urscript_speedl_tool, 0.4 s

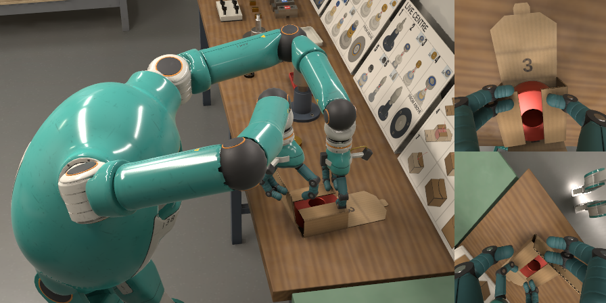R 129 1074 1347, 20 97 -16, -85 25 46, 44, tips 0 -32 130, 12 31 131, -12 28 130. L 241 1154 1447, 1 100 -3, 14 -3 -99, 46, tips 0 32 130, 12 -31 131, -12 -31 130. Base. Camera 1206, -1 57 82, 100 2 0

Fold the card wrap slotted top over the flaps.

speedl(in_tool([-0.084, -0.078, 0.055, -0.30, -0.16, 0.33]), a=5) # right
rq_move(164) # right
set_thumb([0.000, 0.000, 0.000]) # right
set_index([0.000, 0.000, 0.000]) # right
set_middle([0.000, 0.005, 0.003]) # right
speedl(in_tool([0.000, 0.000, 0.000, 0.00, 0.00, 0.00]), a=5) # left
rq_move(160) # left
set_thumb([0.000, 0.000, 0.000]) # left
set_index([0.000, 0.000, 0.000]) # left
set_middle([0.000, 0.000, 0.000]) # left
set_base([0.000, 0.000, 0.000])
